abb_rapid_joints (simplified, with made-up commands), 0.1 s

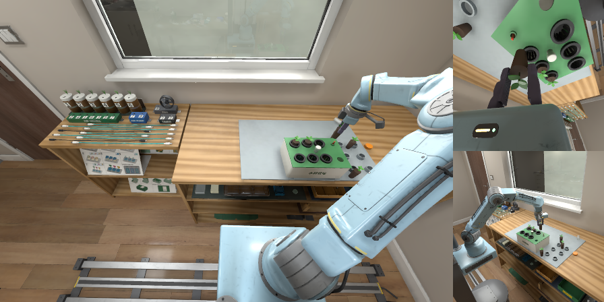R joints 56 39 39 87 -46 75 -96, 533 -288 220, 0 1 -100, -89 45 0, 28. Torso joints 496. Base. Camera 16 187 698, 63 2 -78, 3 -100 0
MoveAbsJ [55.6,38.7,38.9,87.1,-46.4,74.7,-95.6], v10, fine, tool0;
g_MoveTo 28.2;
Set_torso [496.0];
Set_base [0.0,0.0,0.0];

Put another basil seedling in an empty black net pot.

MoveAbsJ [52.8,37.9,39.1,90.5,-45.6,71.6,-88.1], v300, fine, tool0;
g_MoveTo 23.4;
Set_base [0.0,-0.1,0.0];
